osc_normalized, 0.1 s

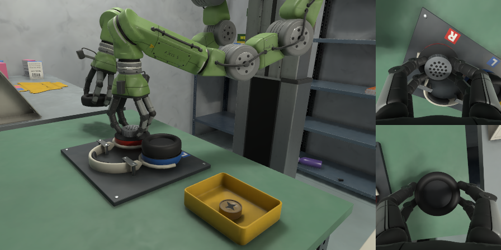R 530 -250 943, 31 -4 -95, -11 -99 0, 78, tips 19 -49 147, 18 45 146, -18 46 146, -18 -50 146. L 539 -2 907, 0 0 -100, -46 89 0, 40, tips 19 28 147, 18 -29 147, -18 -27 147, -18 27 147. Base. Camera 886 617 1152, -63 -71 -32, -76 65 3

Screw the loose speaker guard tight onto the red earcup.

[0.000, 0.000, 0.000, 0.000, 0.000, 0.000, 0.00, 0.000, 0.000, 0.000, 0.000, 0.000, 0.000, 0.000, 0.000, 0.000, 0.000, 0.000, 0.000, 0.005, 0.002, 0.001, -0.006, -0.016, -0.180, 0.62, 0.001, 0.010, 0.005, 0.000, -0.011, 0.006, 0.000, -0.010, 0.011, 0.000, 0.007, 0.004, 0.000, 0.000, 0.000]
